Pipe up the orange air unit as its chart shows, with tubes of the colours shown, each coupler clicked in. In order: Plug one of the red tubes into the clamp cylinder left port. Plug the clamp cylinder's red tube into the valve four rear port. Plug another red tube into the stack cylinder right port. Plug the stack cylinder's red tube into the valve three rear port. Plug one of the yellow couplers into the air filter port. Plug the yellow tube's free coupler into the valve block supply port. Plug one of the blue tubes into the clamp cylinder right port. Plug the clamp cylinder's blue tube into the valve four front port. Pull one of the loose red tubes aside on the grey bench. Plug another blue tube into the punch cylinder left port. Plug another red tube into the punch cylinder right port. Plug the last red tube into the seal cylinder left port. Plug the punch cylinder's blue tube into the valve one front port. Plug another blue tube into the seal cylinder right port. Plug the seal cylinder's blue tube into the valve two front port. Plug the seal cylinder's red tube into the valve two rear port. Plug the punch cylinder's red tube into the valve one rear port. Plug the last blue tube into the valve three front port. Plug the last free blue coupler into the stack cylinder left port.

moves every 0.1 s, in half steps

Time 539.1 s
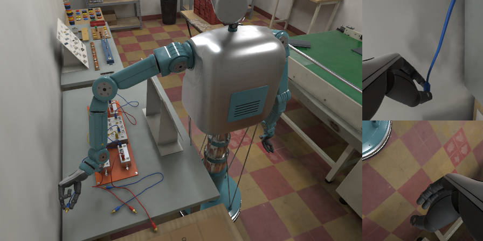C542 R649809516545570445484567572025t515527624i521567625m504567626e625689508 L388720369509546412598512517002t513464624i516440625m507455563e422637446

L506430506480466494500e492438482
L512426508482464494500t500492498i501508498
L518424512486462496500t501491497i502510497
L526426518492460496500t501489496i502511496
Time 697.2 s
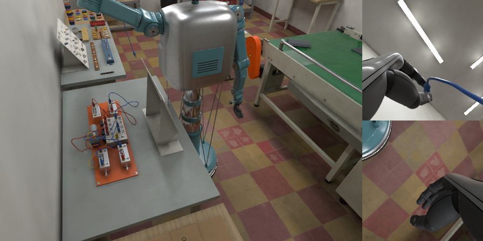C542 R615809604545570445484567572025t515527624i521567625m504567626e591689596 L382563635485475596479595521002t512466624i516443626m507455564e398580528

hold
hold
hold
hold
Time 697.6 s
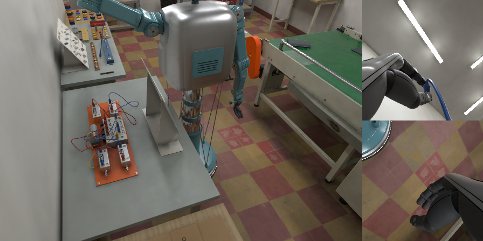C542 R615809604545570445484567572025t515527624i521567625m504567626e591689596 L382563635485475596479595521002t512466624i516443626m507455564e398580528

hold
hold
hold
hold
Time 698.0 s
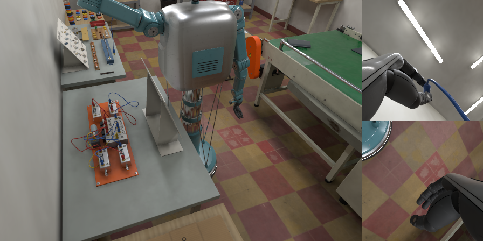C542 R615809604545570445484567572025t515527624i521567625m504567626e591689596 L382563635485475596479595521002t512466624i516443626m507455564e398580528

hold
hold
hold
Lt501492498i501508497
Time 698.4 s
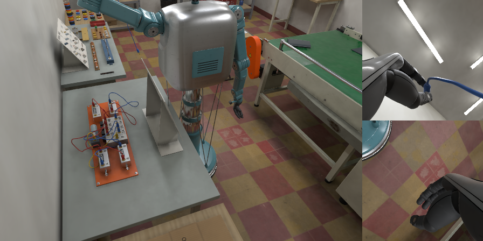C542 R615809604545570445484567572025t515527624i521567625m504567626e591689596 L382563635485475596479595521002t512467624i516443626m507455564e398580528

hold
hold
hold
hold
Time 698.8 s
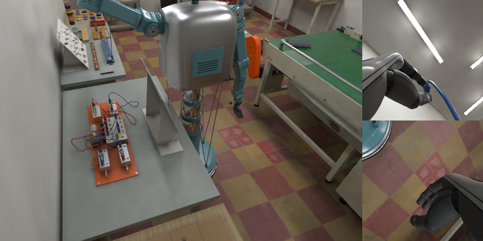C542 R615809604545570445484567572025t515527624i521567625m504567626e591689596 L382563635485475596479595521003t511467624i516443625m507455564e398580528

hold
hold
hold
hold
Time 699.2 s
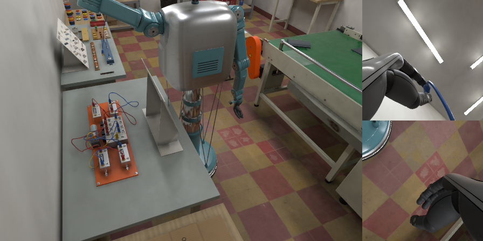C542 R615809604545570445484567572025t515527624i521567625m504567626e591689596 L382563635485475596479595521003t511467624i516443625m507455564e398580528

hold
hold
hold
hold
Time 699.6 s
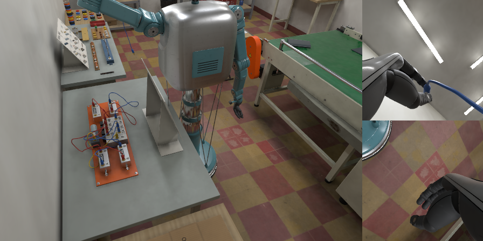C542 R615809604545570445484567572025t515527624i521567625m504567626e591689596 L382563635485475596479595521003t511467624i516443625m507455564e398580528

hold
hold
hold
hold
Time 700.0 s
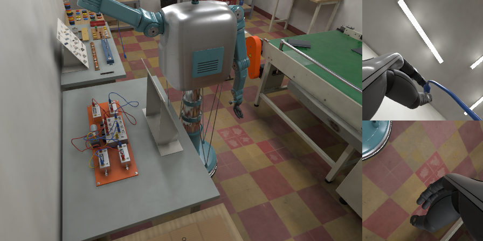C542 R615809604545570445484567572025t515527624i521567625m504567626e591689596 L382563635485475596479595521003t511467624i516443625m507455564e398580528

hold
hold
hold
Lt503491498
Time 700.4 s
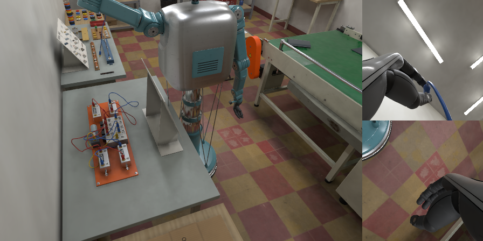C542 R615809604545570445484567572025t515527624i521567625m504567626e591689596 L382563635485475596479595521003t511467624i516443625m507455564e398580528

hold
hold
hold
hold
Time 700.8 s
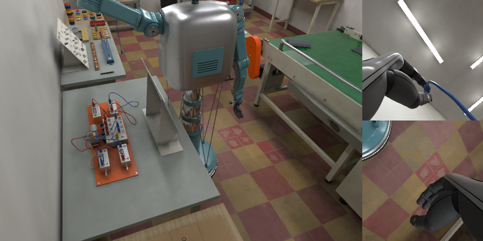C542 R615809604545570445484567572025t515527624i521567625m504567626e591689596 L382563635485475596479595521003t512467624i516444625m507455564e398580528

hold
hold
hold
hold
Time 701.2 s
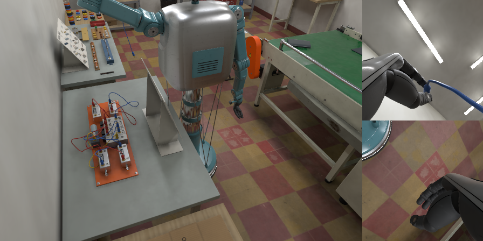C542 R615809604545570445484567572025t515527624i521567625m504567626e591689596 L382563635485475596479595521003t512467624i516444625m507455564e398580528

hold
hold
Li501506499
hold
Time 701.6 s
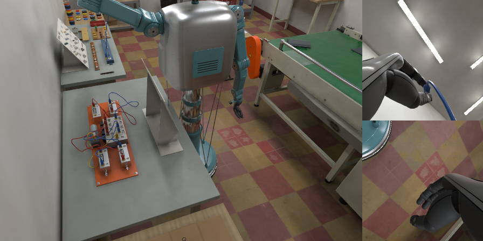C542 R615809604545570445484567572025t515527624i521567625m504567626e591689596 L382563635485475596479595521003t512467624i517443626m507455564e398580528

hold
hold
hold
hold
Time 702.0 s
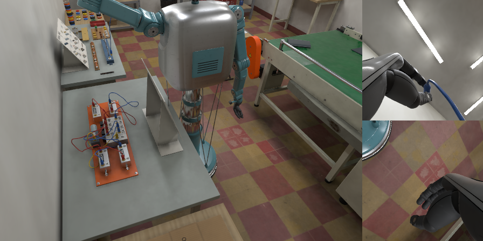C542 R615809604545570445484567572025t515527624i521567625m504567626e591689596 L382563635485475596479595521002t512466624i517443626m507455564e398580528

hold
Li500508497
hold
hold
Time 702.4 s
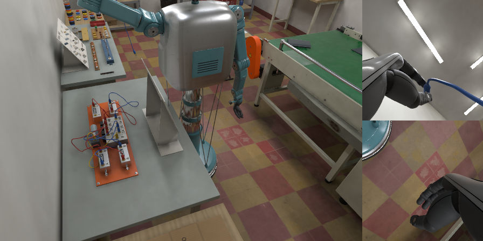C542 R615809604545570445484567572025t515527624i521567625m504567626e591689596 L382563635485475596479595521002t512467624i516443626m507455564e398580528

hold
hold
hold
hold
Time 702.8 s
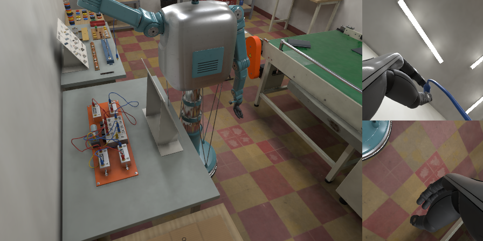C542 R615809604545570445484567572025t515527624i521567625m504567626e591689596 L382563635485475596479595521002t512467624i516443626m507455564e398580528

hold
hold
hold
hold
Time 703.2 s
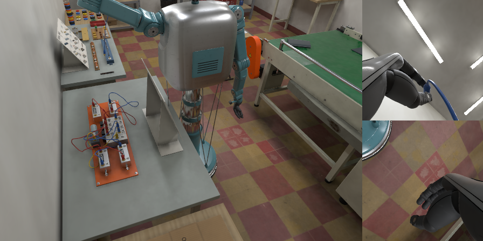C542 R615809604545570445484567572025t515527624i521567625m504567626e591689596 L382563635485475596479595521002t512467624i516443626m507455564e398580528

hold
hold
hold
hold
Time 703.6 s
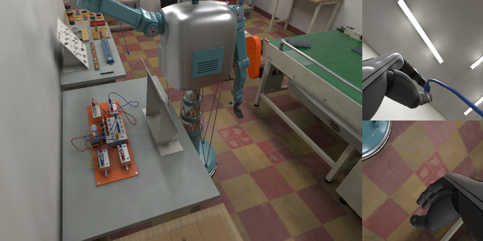C542 R615809604545570445484567572025t515527624i521567625m504567626e591689596 L382563635485475596479595521002t512467624i516443626m507455564e398580528

hold
L506524488
L512552478500502500500
L516576468498502500500
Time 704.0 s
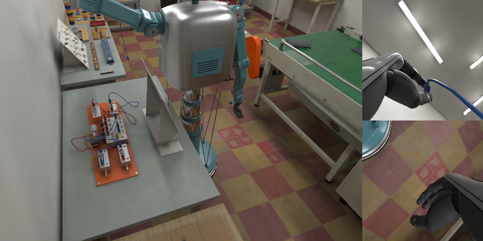C542 R615809604545570445484567572025t515527624i521567625m504567626e591689596 L384570631486475596479595521002t512467624i516443626m507455564e398581527

L516592462498504500500t503489497i502509497e498508494
L518602462496504498500t503488496i502510496m500500499
L518606468492504496500t503486496i502512496
L516606474488506494500t503485495i502513495
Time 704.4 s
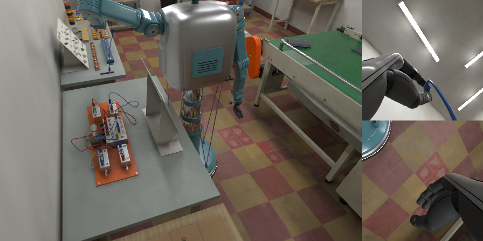C542 R615809604545570445484567572025t515527624i521567625m504567626e591689596 L388591624488479597482597518002t512466624i516443626m507455563e397584526

L514606478486506490500t503484495i502515495
L510606482482506486500t503483494i502516494
L508606482478508482500e484516518
L504604476474508480500
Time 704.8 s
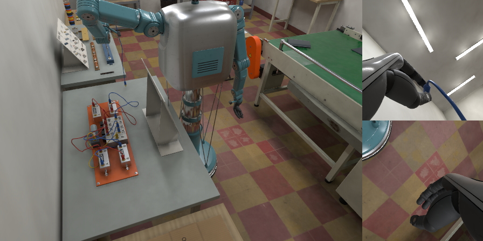C542 R615809604545570445484567572025t515527624i521567625m504567626e591689596 L390614620491494599493600505001t511466624i516443626m507455563e394588528

L502602468470506478500
L502596456470504478500
L502592446470504476500
L498586442470502474500
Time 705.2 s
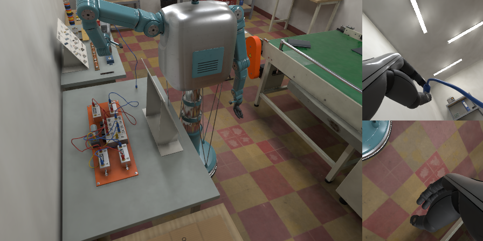C542 R615809603545570445484567572025t515527624i521567625m504567626e591689596 L391635610495516599510598484001t511466624i516443626m507455563e393589530

L496582438470502474500
L494582434470500474500
L494580430470496474500t505483495
L494576430472494472500
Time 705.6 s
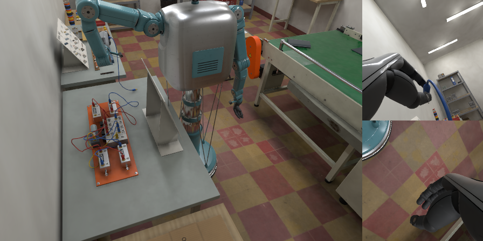C542 R615809603545570445484567572025t515527624i521567625m504567626e591689596 L390653595499537593529589465001t511466624i516443626m507455563e392589532

L492574428472492472500
L492574428472490474500
L492572428474490474500
L494568428476488472500
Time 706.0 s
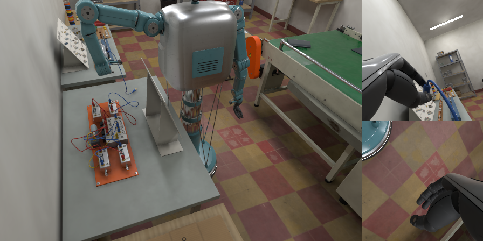C542 R615809604545570445484567572025t515527624i521567625m504567626e591689596 L388669580502554584548574452001t511466624i516443626m507455563e390593533

L494564426476484472500
L494562424476482474500
L496560420476482474500
L498556416478482474500
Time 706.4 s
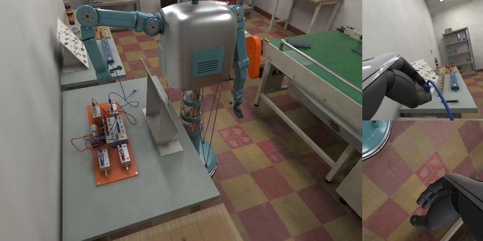C542 R615809604545570445484567572025t515527624i521567625m504567626e591689596 L387682563504567574567554448001t511466624i516443626m507455563e388599532

L500552414478480474500
L504546414480478474500
L508542414484474474500
L512538416488472476500
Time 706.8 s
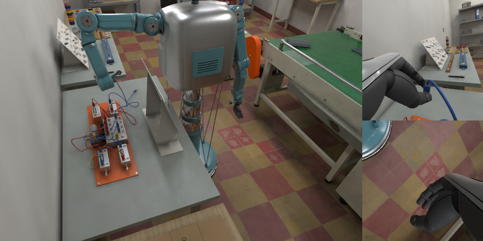C542 R615809604545570445484567572025t515527624i521567625m504567626e591689596 L388692544506574567583533456001t511466624i516443626m507455563e387606531

L516534420488470476500
L526534422490470478500
L536534422492470478500
L544536424492470478500
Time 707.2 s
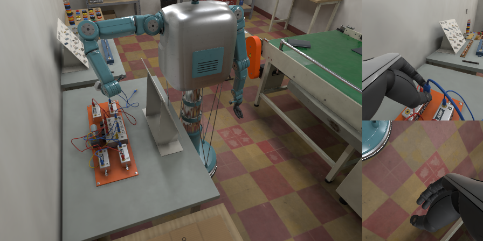C542 R615809604545570445484567572025t515527624i521567625m504567626e591689596 L394699528504578563595516474001t511466624i516443626m507455563e388616528

L548540426492468476500t505485495i503514495
L548548428494470478500t505483494i503516494
L542558430498472482500
L524574438500480490500e534578470
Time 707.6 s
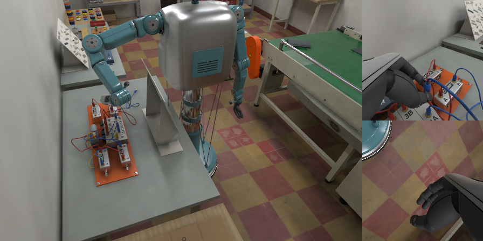C542 R615809604545570445484567572025t515527624i521567625m504567626e591689596 L403710513503579562600501494001t512466624i517443626m507455563e391631523

L506586448500490496500e540572470
L494578464498496500500
L492558482
L494532494
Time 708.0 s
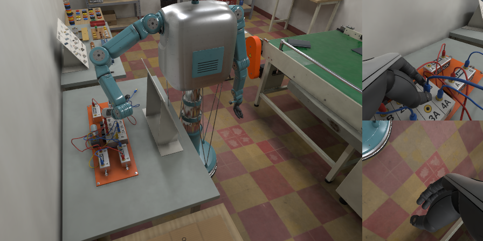C542 R615809603545570445484567572025t515527624i521567625m504567626e591689596 L403724506502578562600501496001t512465624i517443626m507455563e399644518

L496510500
Lt504486496i501514495
Lt504491498i501509497
L500500500t504492498i501508497
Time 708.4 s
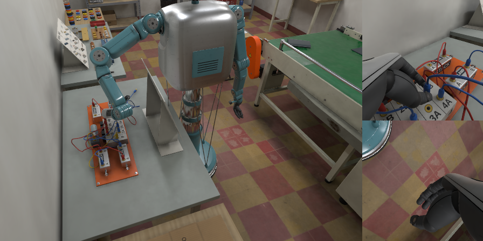C542 R615809604545570445484567572025t515527624i521567625m504567626e591689596 L402725506502579561600501496002t513466624i516443626m507455563e399644518

Lt503492498
hold
L500500498t501491498i501508498m500500501
hold
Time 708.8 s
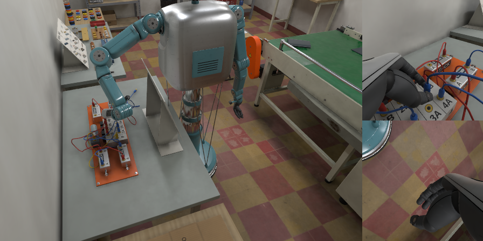C542 R615809604545570445484567572025t515527624i521567625m504567626e591689596 L402725506502579561600501496002t514466625i516442626m507455563e399644518

hold
hold
L506510498502500500500t501491497i502510497
L512518498504500498500t501490497i502511496
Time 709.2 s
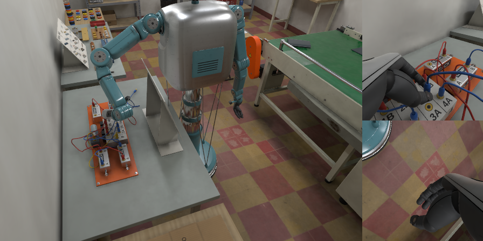C542 R615809604545570445484567572025t515527624i521567625m504567626e591689596 L403726506502578562600501496002t513466624i516442626m507455564e400645518

L516522498506500498500m500500499
L514522500506500500500
L508520500
L502514500
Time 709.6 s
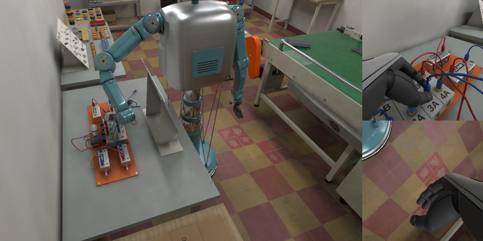C542 R615809604545570445484567572025t515527624i521567625m504567626e591689596 L405730506502576565600501496002t513466624i516443626m507455563e403650516

L500510500
L500510500t503489497i502512496
L500510500
L502510500t503488497i502513496
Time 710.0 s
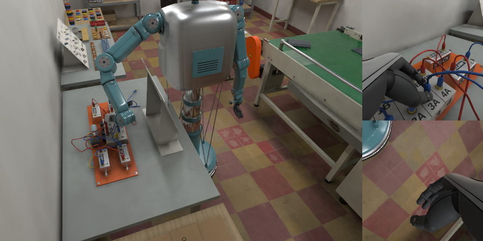C542 R615809603545570445484567572025t515527624i521567625m504567626e591689596 L405732505502577564600501496002t514466625i517443626m507455562e404651516

L502510502t503486496i502515495
L504510502t503484495i502517494
L504510502t503481493i503519492
L504510502t503479492i503521491
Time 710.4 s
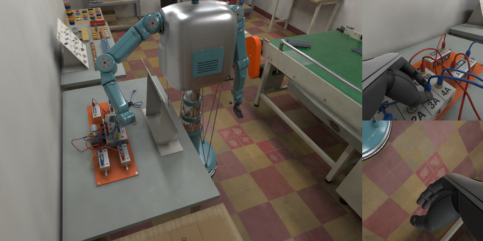C542 R615809604545570445484567572025t515527624i521567625m504567626e591689596 L405733505502577564600501496002t514466624i520444626m507454562e405652516

Lt503477492i502523490
hold
hold
hold
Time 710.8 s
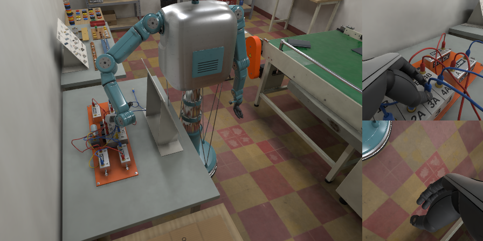C542 R615809604545570445484567572025t515527624i521567625m504567626e591689596 L405733505502577564600500496001t513466624i519444626m507454562e405652516

hold
hold
L500510502t506468486i504532483
L500514502t506462481i505537478
L500516502i506538477
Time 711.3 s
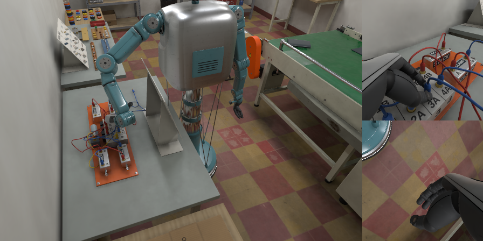C542 R615809604545570445484567572025t515527624i521567625m504567626e591689596 L405734506502577564600501496001t513465624i517444626m507454562e405652516

L500518502t507462480
L500520502
L500520502
hold
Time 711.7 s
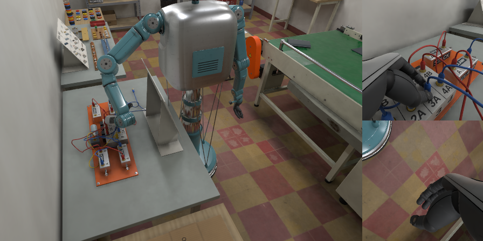C542 R615809604545570445484567572025t515527624i521567625m504567626e591689596 L405735505502577564600500496001t514465624i517444626m507454562e406653516

L502512504
L504512504
L504512502
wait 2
L502508500
L502504500
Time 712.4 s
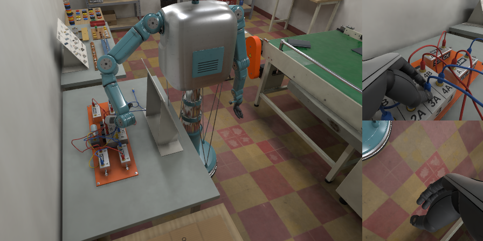C542 R615809604545570445484567572025t515527624i521567625m504567626e591689596 L405735506502577564600500496001t514465624i517444626m507454562e406653516

L502500500
L502498500t506463482i507538478
Lt505472488i505528485m500500502
L500502498t503492497i501507496m499501505
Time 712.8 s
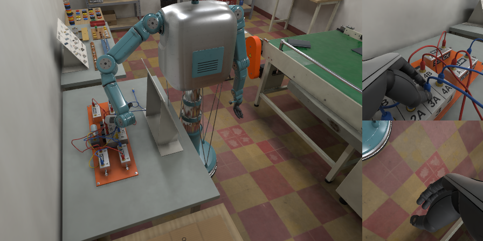C542 R615809604545570445484567572025t515527624i521567625m504567626e591689596 L405735506502577564600500496001t513465624i516444626m507454563e405653516

Lt502506500i499492499m499502510
Lt502508500i499489499m500501507
Lt502508500i499489500m500500505
L502500500t501505500i499494500m500500505
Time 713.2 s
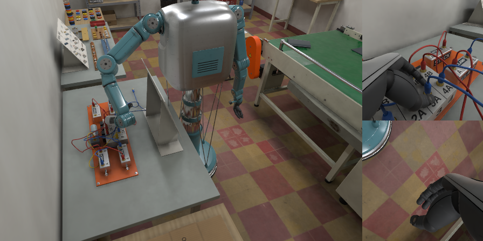C542 R615809603545570445484567572025t515527624i521567625m504567626e591689596 L405735505502577564600500496014t515473624i515432625m506456571e406653516

L502490494t500501500i499499500m500500505
L500476484i500501500m500500506
L498460472m499501505
L496448466
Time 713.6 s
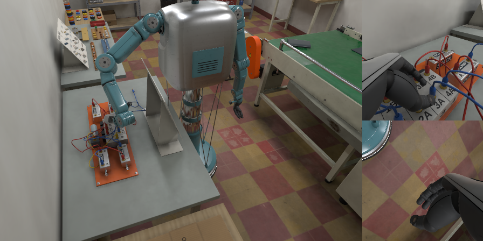C542 R615809604545570445484567572025t515527624i521567625m504567626e591689596 L405729501502577564600501496014t515474624i515432625m506457578e405651514

L494440480496508500500m500501500
L490440502490516500500
L486446516484524500500m500500497
L486452520484532502500m500499497
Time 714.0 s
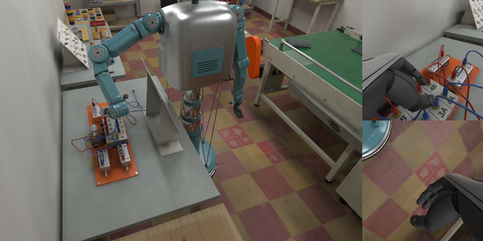C542 R615809604545570445484567572025t515527624i521567625m504567626e591689596 L403718501510582557599500484013t515474624i516433625m506457576e399641516

L490458522484536502500m500500498
L490464526486536502500m500500499
L492470532486536504500
L492472536488536506500
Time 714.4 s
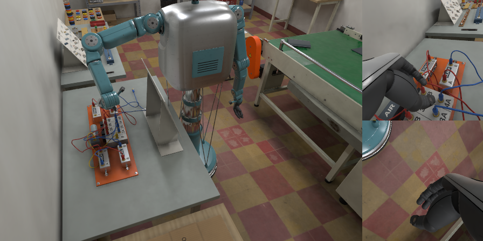C542 R615809604545570445484567572025t515527624i521567625m504567626e591689596 L402711507520588543591499459014t515474624i516433625m506457575e392629522

L494476540490536508500
L494480544492538508500
L498484546496538510500
L500488546498536512500
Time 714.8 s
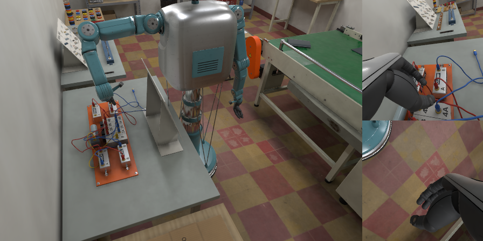C542 R615809604545570445484567572025t515527624i521567625m504567626e591689596 L401707515524592533577503436014t515474624i516433625m506457575e388618527

L502492546502534514500
L504496544506534518500
L506502540508532520500
L508504538510532520500
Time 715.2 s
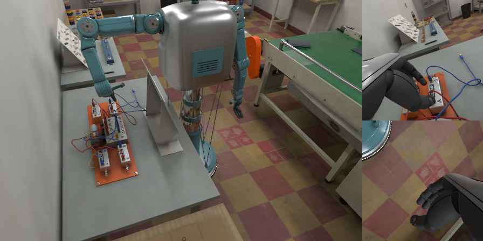C542 R615809604545570445484567572025t515527624i521567625m504567626e591689596 L402706524519593531558514420014t515474624i516433625m506457575e387614530

L510508536512530520500
L510510534512530522500
L510512534512528522500
L510512534512528522500
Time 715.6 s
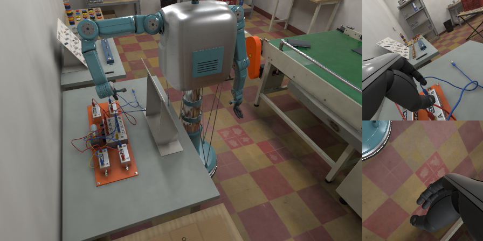C542 R615809603545570445484567572025t515527624i521567625m504567626e591689596 L404708532511593535536529412014t515474624i516433625m506457575e387616529

L510512534512530522500
L510512536510530522500
L508512540508530522500
L506512542508532520500
